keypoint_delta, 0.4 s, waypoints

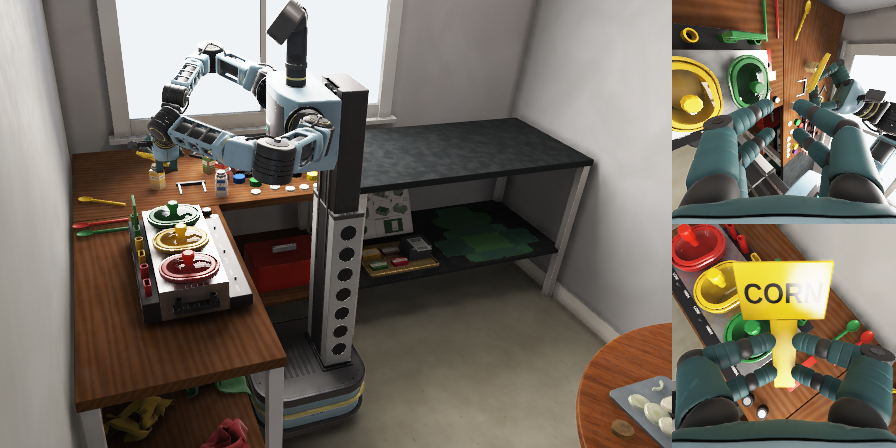R -502 754 1650, -15 79 -60, -97 0 24, 13, tips 19 -15 108, 19 15 108, -19 15 108, -19 -15 108. L -436 669 1491, -25 71 66, -26 -70 66, 20, tips 19 18 131, 19 -18 131, -19 -18 131, -19 18 131. Base. Camera 1013, 3 49 87, 100 -6 0

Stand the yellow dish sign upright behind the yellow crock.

R489508432574482498601482469t500502499i500497498m500498500r500503498 L500500500500498504502504497t500500500i500500500m500500500r500500500 B500500500
